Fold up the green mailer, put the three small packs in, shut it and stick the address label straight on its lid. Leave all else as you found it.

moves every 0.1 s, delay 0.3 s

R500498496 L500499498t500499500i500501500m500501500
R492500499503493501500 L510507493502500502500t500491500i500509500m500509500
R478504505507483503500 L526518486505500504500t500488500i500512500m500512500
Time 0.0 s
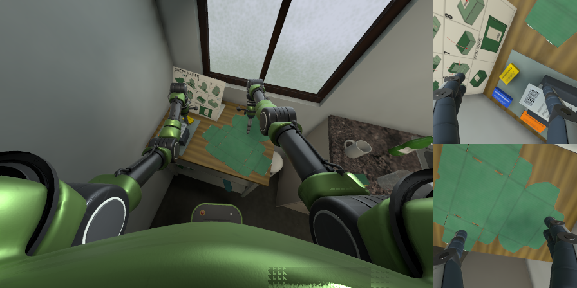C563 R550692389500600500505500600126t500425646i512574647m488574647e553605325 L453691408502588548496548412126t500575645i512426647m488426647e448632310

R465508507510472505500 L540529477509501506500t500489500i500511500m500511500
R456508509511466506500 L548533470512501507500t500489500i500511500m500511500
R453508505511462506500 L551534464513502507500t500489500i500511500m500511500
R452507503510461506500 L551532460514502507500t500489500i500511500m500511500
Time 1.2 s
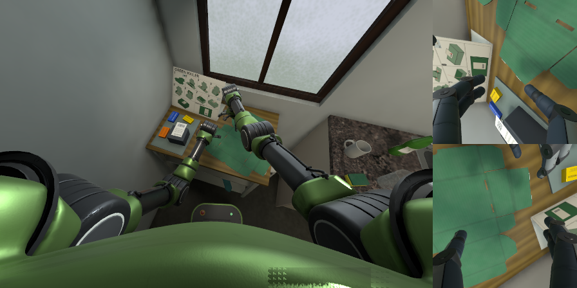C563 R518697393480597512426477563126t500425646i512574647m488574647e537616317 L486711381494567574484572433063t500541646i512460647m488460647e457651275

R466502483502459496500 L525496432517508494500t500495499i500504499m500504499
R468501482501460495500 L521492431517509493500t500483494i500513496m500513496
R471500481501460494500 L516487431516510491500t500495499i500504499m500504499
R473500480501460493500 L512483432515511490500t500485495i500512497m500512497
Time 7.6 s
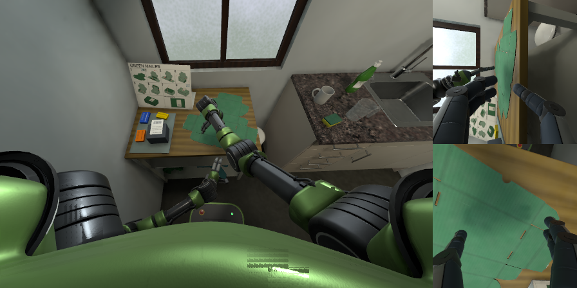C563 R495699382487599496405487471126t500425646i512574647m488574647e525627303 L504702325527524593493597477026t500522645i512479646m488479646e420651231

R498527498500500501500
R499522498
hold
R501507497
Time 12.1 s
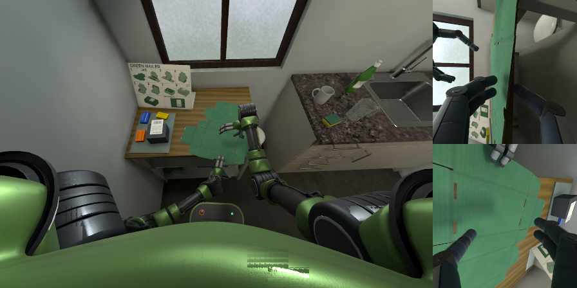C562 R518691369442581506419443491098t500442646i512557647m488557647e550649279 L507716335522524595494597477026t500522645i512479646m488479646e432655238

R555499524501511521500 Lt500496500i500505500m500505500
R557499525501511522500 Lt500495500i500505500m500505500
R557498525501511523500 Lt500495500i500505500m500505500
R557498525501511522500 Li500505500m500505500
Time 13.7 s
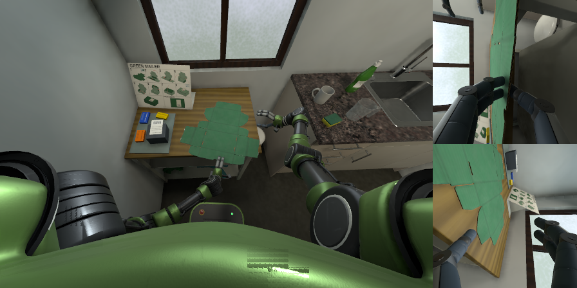C563 R570689393409524535477403509098t500442646i512557647m488557647e582631301 L507716335522524595494597477000t500508644i512493646m488493646e431655237

hold
hold
R498499499
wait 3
L506496494499498500500
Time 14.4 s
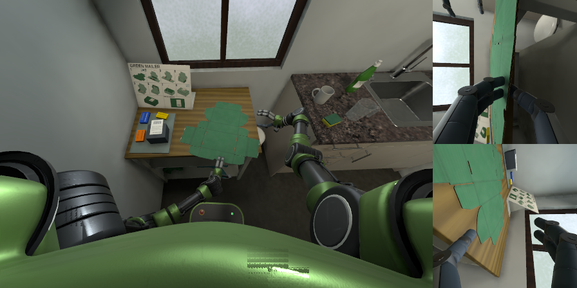C563 R570689394410524535478403509098t500442646i512557647m488557647e582630301 L507716335522524595494597477000t500508644i512493646m488493646e431655237

L513492490499495500500
L521490485500492500500
L526491482500490500500
L529494480500489500500
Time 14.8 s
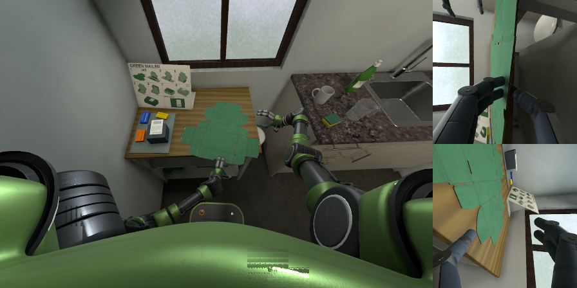C563 R570689394410524535478403509098t500442646i512557647m488557647e582631301 L508716334521524595494597477000t500508644i512493646m488493646e431655238

L530497479500488500500
L530499479500488499500
L529502479500489499500
L527505480500490500500
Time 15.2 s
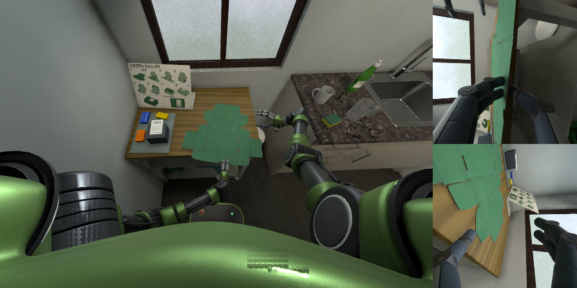C563 R570689394410524535478403509098t500442646i512557647m488557647e582631301 L515714329511524596497597476000t500507644i512493646m488493646e435656242

L523508483500491500500
L516507488
hold
hold
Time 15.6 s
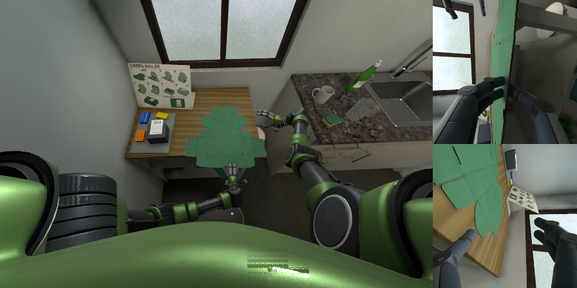C563 R570689394410524535478403509098t500442646i512557647m488557647e582631301 L524715323500524597500597476000t500507644i512493646m488493646e445656247

hold
hold
hold
L499491499499500499500
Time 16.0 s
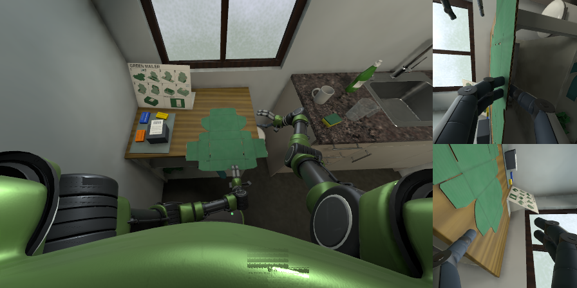C563 R569689394410524535478403509098t500442646i512557647m488557647e582631301 L527716321496523597501597477000t500507644i512493646m488493646e451656249

R498501499 L498481499499501498500
R493510498500501500500 L498473499500501497500
R487520498500502500500 L498469499500502497500
R481526498 L498468499500502496500
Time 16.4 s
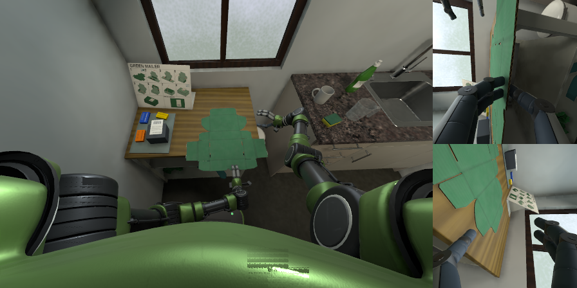C563 R569689394410524535478403509098t500442646i512557647m488557647e582631301 L527715321496524597501597476000t500508644i512493646m488493646e451656249

R477526499500502500500 L498467498
R471519501 L498467498500501496500
R466512503 L498469498501501497500
R462506504 L498477499
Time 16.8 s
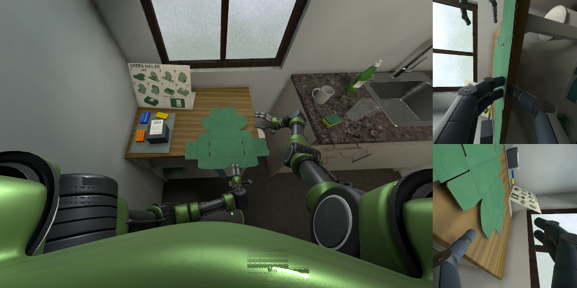C563 R566695393410524536478403509098t500442646i512557647m488557647e581631301 L527706321499525597504597476000t500507644i512493646m488493646e446656248

R460501505
R459499506
R458499506 L499497499
R459499506
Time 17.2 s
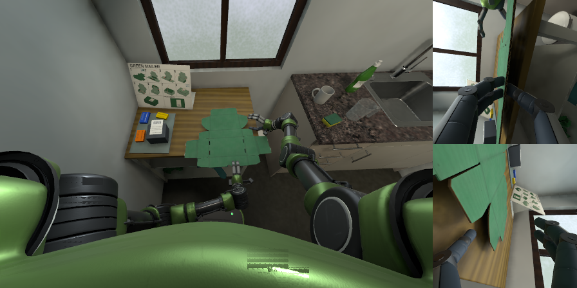C563 R556700395410524537478403510098t500442646i512557647m488557647e577632302 L526698320500524597506597476000t500507644i512493646m488493646e443656247

R461499506 L500501499t500480489i500519490m500519490
R471499504 L500509499
L500517499500501501500
R492499500 L499524499500501502500
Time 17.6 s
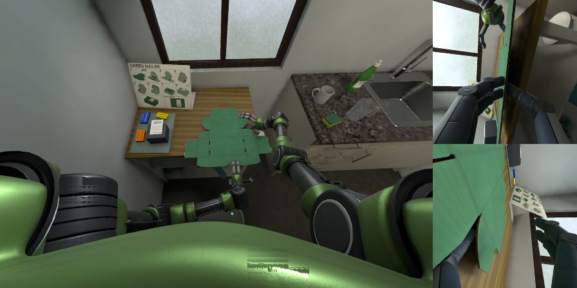C563 R544700397410524537478403510098t500442646i512557647m488557647e571634301 L526697320500524597507597476000t500507644i512493646m488493646e443656247

L499527499500501503500
L500529499499500503500
L500530499499500503500
L500530499499500503500
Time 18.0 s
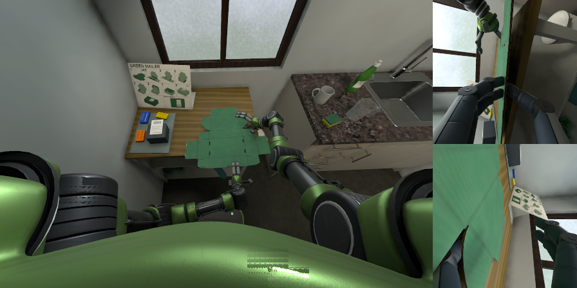C563 R538700398410524538478403510098t500442646i512557647m488557647e568634301 L526702320500524597505597476000t500507644i512493646m488493646e443656247

L499528500500500503500
L499520500500500503500
hold
Rt500500499 L499505499
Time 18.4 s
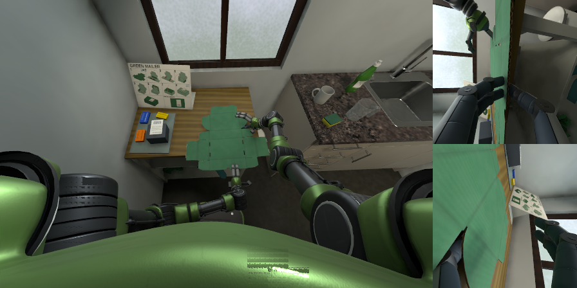C563 R538700398410524537478403509098t500441646i512557647m488557647e568634301 L526711320500524597502597476000t500508644i512493646m488494645e446656248

hold
L499501499499500500500
hold
Lt500483492i500515493m500513494
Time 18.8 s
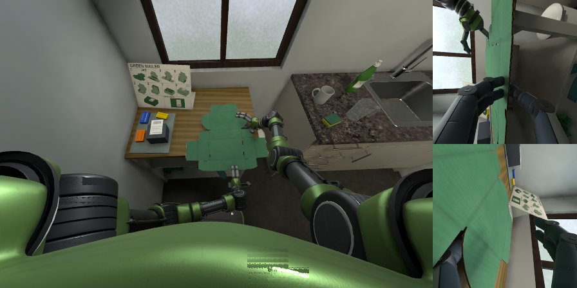C563 R538700398410524537478403509099t500441645i512557647m488557647e567634301 L526715320499523597500597477000t500508644i512493646m488494645e448656248

Rt500500501 Lt500494497i500505498m500505498
Lt500501500i500499500m500499500
Lt500502500i500498500m500498500
Lt500502500i500497500m500497500
Rt500501500 Lt500503499i500496500m500496500
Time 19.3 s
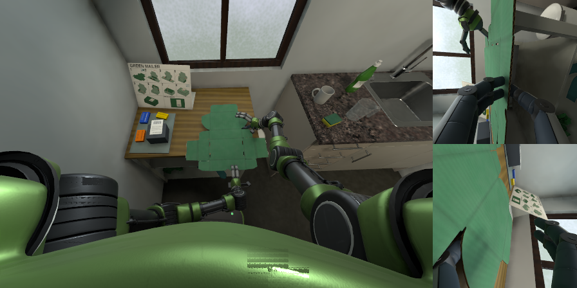C563 R538700398410524537478403509099t500441645i512557647m488557647e567634301 L526715320499524597500597476000t500509645i512493646m488493646e448656248

Lt500513499i500486500m500487500
Lt500521500i500479500m500479500
Rt500501500 Lt500527501i500473501m500473501
Lt500528501i500472501m500470501
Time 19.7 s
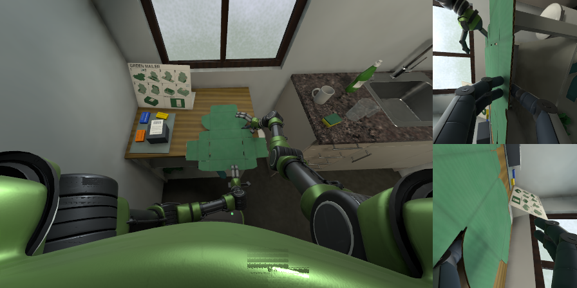C563 R538700398410524537478403510099t500441646i512557647m488557647e567634301 L526715320499524597500597476005t500512645i512489646m488490646e448656248

Lt500528500i500471500m500470500
Lt500521500i500478500m500477500
hold
hold
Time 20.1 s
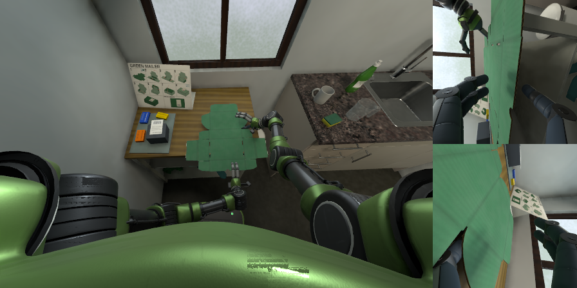C563 R538700398410524537478403510098t500442645i512557647m488557647e567635301 L526715320499524597500597476064t500542646i512460647m488461647e448656248

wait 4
L499499497
Rt500499500 L500496487
L499492476500501500500
L498486474499504502500
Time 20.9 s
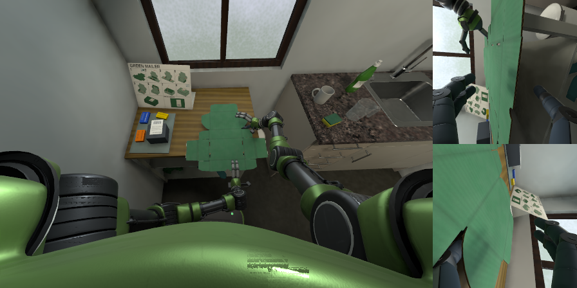C563 R538700398410524537478403510098t500442645i512557647m488557647e567635301 L526715320499524597500597476098t500558646i512443647m488443647e448656248

L497480479498509505500
L495472493496516510500
Rt500501500 L493466505494522514500
L492461514493526517500
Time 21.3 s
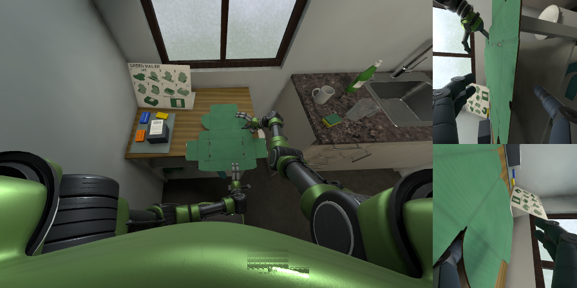C563 R538700398410524537478403510099t500441645i512557647m488557647e567635301 L526714315500525597499597475098t500558646i512443647m488443647e446656248

L492460518493528518500
L492463521493529518500
L492470523494529518500
L493480524499529518500
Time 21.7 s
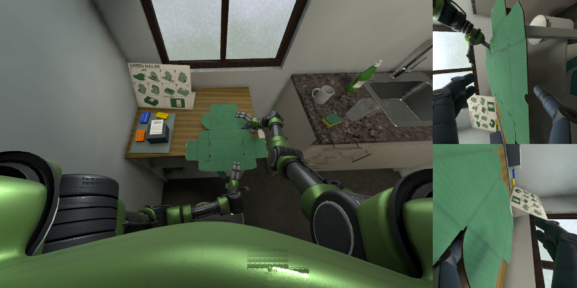C563 R538700398410524537478403510099t500441645i512557647m488557647e568634301 L525705315516531594482594472098t500558646i512443647m488443647e438656245

L493489524504529518500
L493498525508530517500
L493504526510530517500
L493508527511530516500
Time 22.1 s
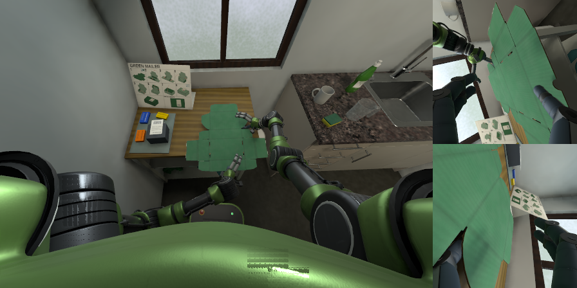C563 R538700398410524537478403510098t500442645i512557647m488557647e568634301 L524695322536542583456586475098t500558646i512443647m488443647e434656242

L493510528511529516500
L493511529511529516500
L493511529511529517500
L493511529511530517500
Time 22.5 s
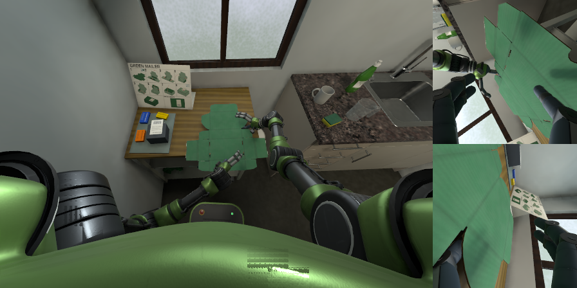C563 R538700398410524537478403510098t500442645i512557647m488557647e568635301 L522695330554543573438578500098t500558646i512443647m488443647e433655239

L493511528511529516500
L495514522509523512500
L496517515506515509500
L497520508503508505500
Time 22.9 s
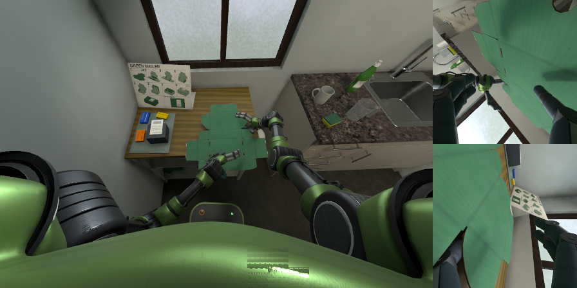C563 R538700398410524537478403510098t500442645i512557647m488557647e568635301 L521699339567546558430565529098t500558646i512443647m488443647e436656239

L498521503
L499516500
hold
Lt500505500
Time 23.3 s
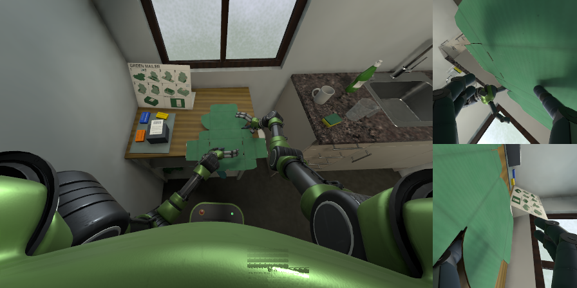C563 R538700398410524537478403510098t500441645i512557647m488557647e568635301 L520704345573550548431554548098t500558646i512443647m488443647e440656241

Lt500506500
Rt500502501 L501508498t500508499
Lt500509499
R500498500500500499500 Lt500510499
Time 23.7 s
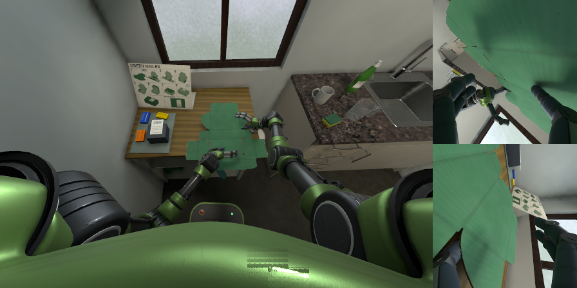C562 R538700398410523537478403509100t500440645i512557647m488557647e568634302 L520706346572550548431552550094t500554646i512443647m488443647e440656242

R498497498502496498500t500503501 Lt500511499
R496496497504491496500t500504501 Lt500512498
R495496496505486495500 Lt500513498
R494495495506484494500t500504501 Lt500513498
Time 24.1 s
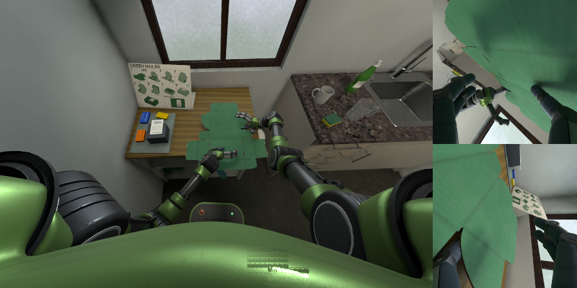C562 R538700398410524537478403509100t500439645i512557647m488557647e568634302 L519706346572550549430551550094t500554646i512443647m488443647e440656242

R496492491508482495500 Lt500514498
R498489485511480496500t500504500
R501486481513478497500 Lt500514497
R502486478514477497500t500504500 Lt500515497
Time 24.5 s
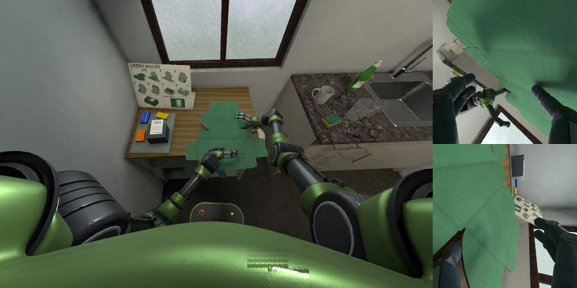C562 R536699397407526526473404500099t500441646i512557647m488557647e568632305 L520706346572550549430551550095t500555646i512443647m488443647e440656242

R504487476514477499500
R506489474514477501500 Lt500515497
R507491473514477503500t500502500
R507492471515478503500 Lt500516496
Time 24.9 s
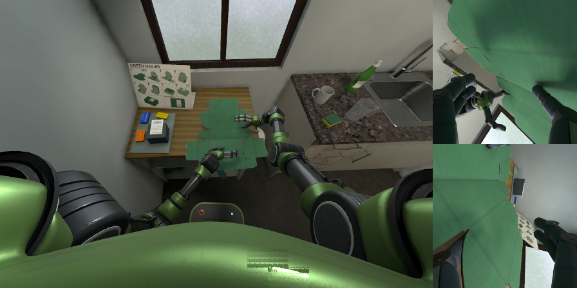C562 R536695391404527508472406481097t500442646i512557647m488557647e568632305 L520706346572550549430551551096t500556646i512443647m488443647e440656242

R507494468517481502500 Lt500517496
R505496464519485501500t500501501
R504498461521488500500
R503500460523490500500 Lt500518496
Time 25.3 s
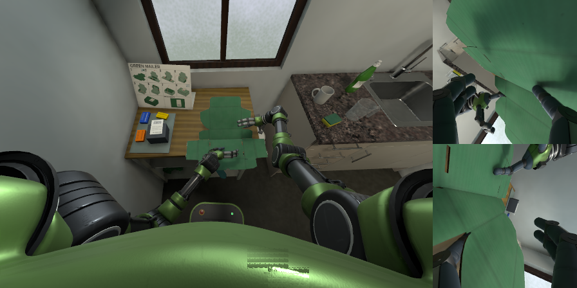C562 R538692383404525489482410460098t500442645i512557647m488557647e570633304 L520706346572550548430551550096t500556646i512443647m488443647e440656242

R502502461524492500500
R502504463524492500500t500504501
R501506464524493499500 Lt500519496
R501508465524493497500
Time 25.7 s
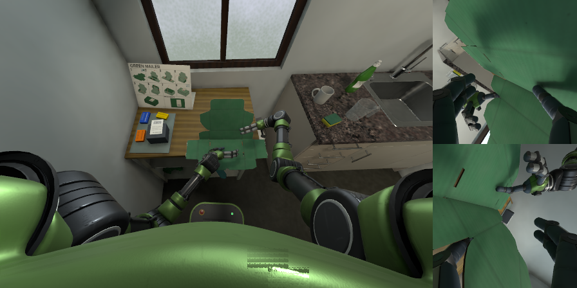C562 R540691372406529482488423438100t500440646i512557647m488557647e568642292 L520706346572550548430551551097t500557646i512443647m488443647e440656242

R500511465524494495500t500504500 Lt500519495
R500513468522494493500
R499510476516496494500 Lt500519495
R499506487508498496500
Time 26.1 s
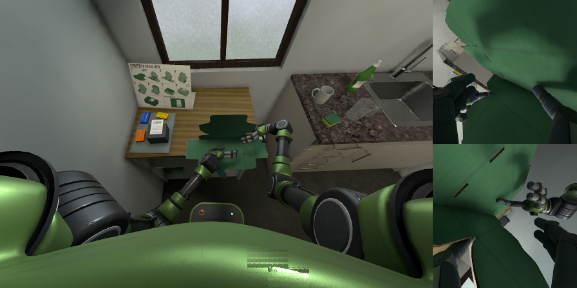C562 R541693362408535483493443419098t500441646i512557647m488557647e566649277 L520706346572550548431551551097t500557646i512443647m488443647e440656243

R498501501496503497500 Lt500519495
R497498513487508497500
R497496521480511497500
R496496525477513496500
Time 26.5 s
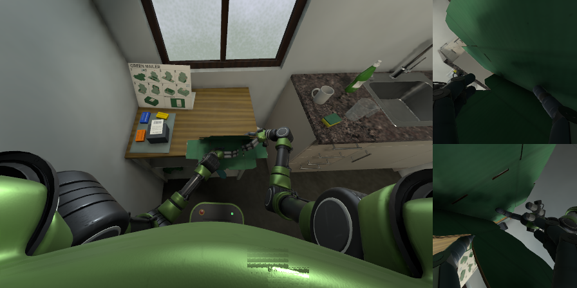C562 R541695355411543486494458410099t500441645i512557647m488557647e563653266 L520705346572550548431551551098t500558646i512443647m488443647e440656243

R497497526476513496500 Lt500520495
R497498526476514496500t500500501
R499500524477514496500t500499500 Lt500520494
R500501523477514495500
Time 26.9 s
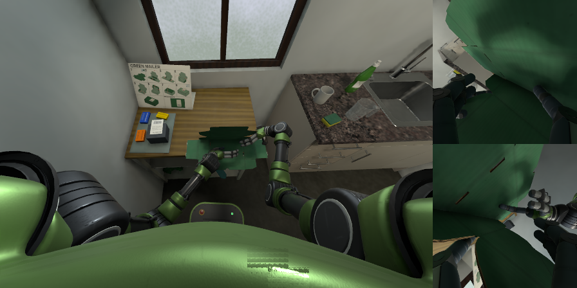C562 R540694361411543487483442420096t500444646i512557647m488557647e563652271 L520706346572550548431551551098t500558646i512443647m488443647e440656243

R501503523478515495500t500499499
R502504522478515495500t500499500
R505506521478515495500t500499500
R509507521478515495500t500499500
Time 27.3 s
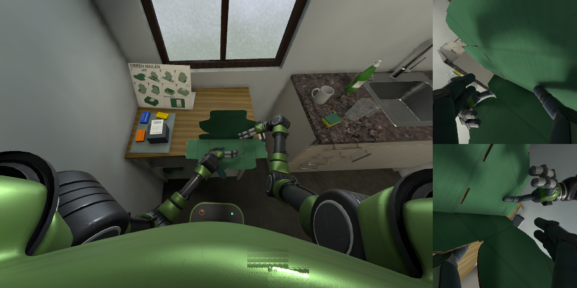C562 R540694368411544489470425440097t500443646i512557647m488557647e564649279 L520705346572550548431551551098t500559645i512443647m488443647e440656243

R514508521478515495500t500499500
R517509521478515495500
R521510520478516495500
R522508517480515495500
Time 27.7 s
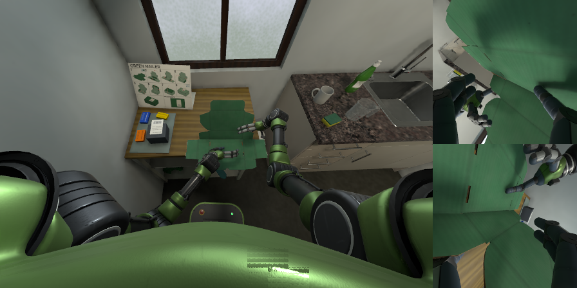C562 R541696375412546493459416465098t500442646i512557647m488557647e565644288 L520705346572550548431551551099t500559645i512443647m488443647e440656243

R518500503485511496500
R511491488 Lt500519495
R500483476
R489479470499501500500
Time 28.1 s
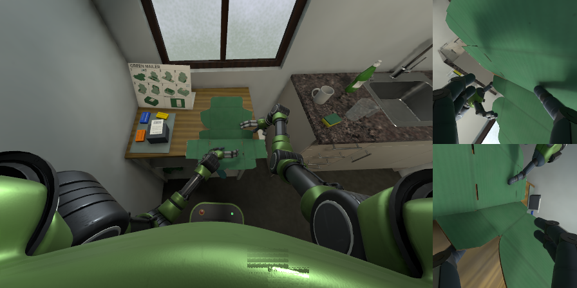C562 R548699381413549496452413492099t500441646i512557647m488557647e568637299 L520705346572550548431551551099t500559645i512443647m488443647e440656243

R479480471
R470484474t500501500
R463490480
R459497487
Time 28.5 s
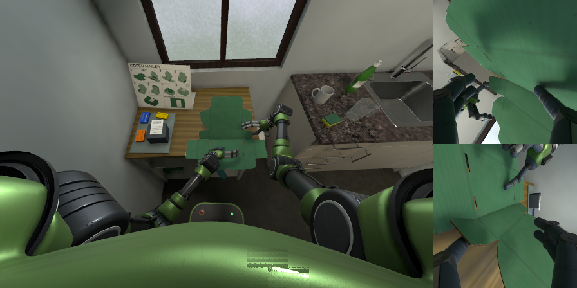C562 R548694374414550497450414498099t500440646i512557647m488557647e567640294 L520705346572550548431551551099t500559645i512443647m488443647e440656242

R459505495t500502500
R461511503t500502500 Lt500518496
R466517510
R472519514
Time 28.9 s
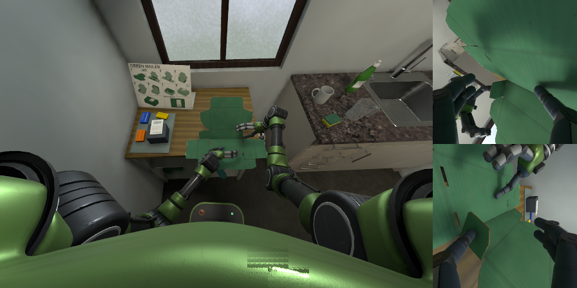C562 R538691369414550497450414498099t500440645i512557647m488557647e563646285 L520705346572550548431551551099t500559645i512443647m488443647e440656243

R481516512t500501500
R492509507
R507498498 Lt500517495
R522490491
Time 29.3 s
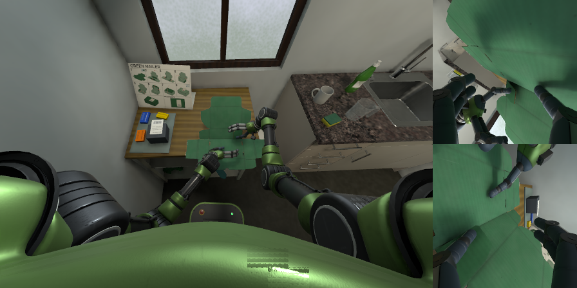C562 R527696371413550497450413498098t500442645i512557647m488557647e559646287 L520705346572549548431551551099t500559646i512443647m488443647e440656243

R533487488t500499500
R540489490
R543494494
R543498498
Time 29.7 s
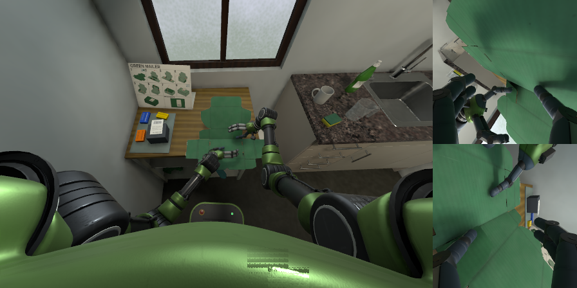C562 R530696371413550497450413498097t500443645i512557647m488557647e560645287 L520705346572550548431551551099t500559646i512443647m488443647e441656243

R532500501
hold
R507500501
Lt500516496
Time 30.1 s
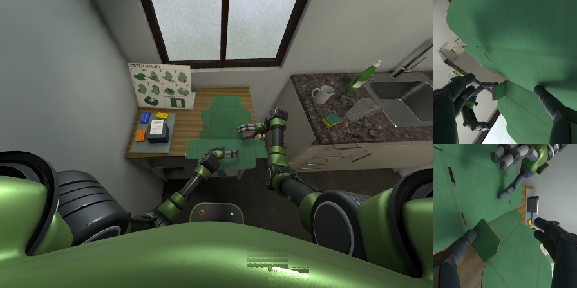C562 R543693369413550497450413498098t500442645i512557647m488557647e564646286 L520705346572550548431551551099t500559646i512443647m488443647e440656243

hold
hold
hold
hold
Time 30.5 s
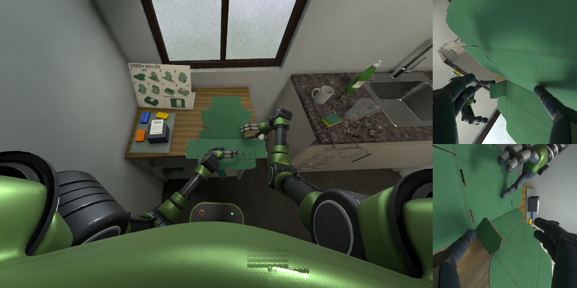C562 R546694369413550497450413498098t500442645i512557647m488557647e565645287 L520705346572550548431551551099t500559646i512443647m488443647e440656243

R500501501
hold
hold
R499500501
R499500501
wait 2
R501500489500510502500 L500509496t500515496
R502500478501521504500 L502507495
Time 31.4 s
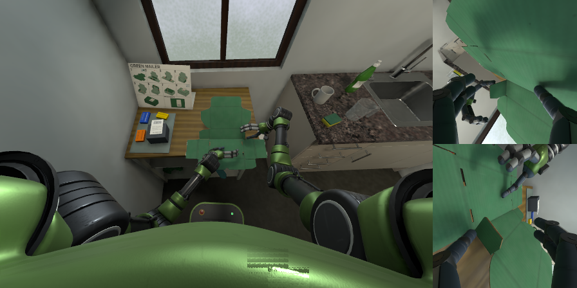C562 R546694369413550497450413498098t500442645i512557647m488557647e566645287 L520705346572550548431551551099t500559646i512443647m488443647e440656243

R503500468502530506500 L506504492
R504498464502534506500 L509501489t500514496
R503497463502535507500 L512495486497500498500
R501497463502535507500 L513490486496500498500t500507498
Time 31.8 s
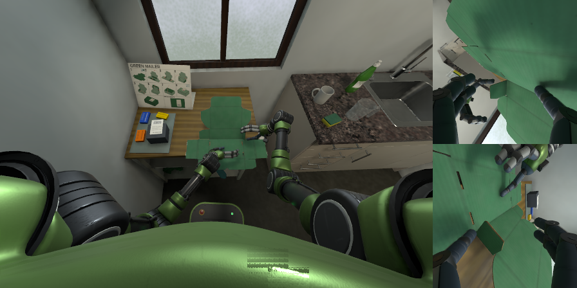C562 R546694366413548508452412504098t500442645i512557647m488557647e565647282 L521705346572550548431551551101t500561645i512443647m488443647e440656242

R497498463502535507500 L505489496489501495500t500502499
R493499462502535506500 L496489507482502491500t500497501
R487500460502535504500 L487490517476503489500t500489503
R481500458502536502500 L483492521473504488500t500488503
